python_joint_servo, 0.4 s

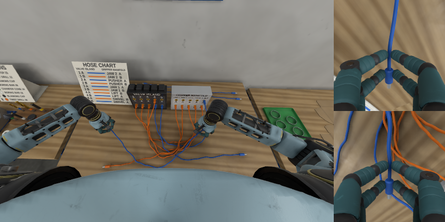R joints 25 53 -55 122 49 -90 21, 344 -198 977, 0 -1 -100, 80 60 -1, 3, tips 19 -8 130, 19 11 130, -19 12 131, -19 -13 131. L joints 7 70 -33 116 60 -78 0, 362 339 978, 0 1 -100, -81 59 1, 3, tips 19 9 130, 19 -9 130, -19 -13 131, -19 12 131. Torso joints 891. Base. Head 0 60. Camera 120 1 1575, 51 0 -86, 0 -100 0
right.servo_j([0.431, 0.929, -0.965, 2.135, 0.857, -1.566, 0.366])
right.gripper.move(0.003)
right.move_thumb(0.019, -0.008, 0.130)
right.move_index(0.019, 0.011, 0.130)
right.move_middle(-0.019, 0.012, 0.131)
right.move_ring(-0.019, -0.013, 0.131)
left.servo_j([0.129, 1.224, -0.569, 2.020, 1.055, -1.368, -0.006])
left.gripper.move(0.003)
left.move_thumb(0.019, 0.009, 0.130)
left.move_index(0.019, -0.009, 0.130)
left.move_middle(-0.019, -0.013, 0.131)
left.move_ring(-0.019, 0.012, 0.131)
torso.move(0.891)
base.move(0.000, 0.000, 0.000)
head.move(0.002, 1.039)

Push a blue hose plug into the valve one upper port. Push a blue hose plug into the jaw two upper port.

right.servo_j([0.599, 0.740, -1.043, 2.021, 0.865, -1.660, 0.082])
right.gripper.move(0.000)
right.move_thumb(0.019, 0.004, 0.124)
right.move_index(0.019, -0.007, 0.121)
right.move_middle(-0.019, -0.009, 0.121)
right.move_ring(-0.019, 0.008, 0.121)
left.servo_j([0.333, 1.020, -0.683, 2.007, 0.965, -1.545, -0.270])
left.gripper.move(0.000)
left.move_thumb(0.018, -0.006, 0.122)
left.move_index(0.019, 0.014, 0.117)
left.move_middle(-0.019, 0.013, 0.117)
left.move_ring(-0.019, -0.014, 0.117)
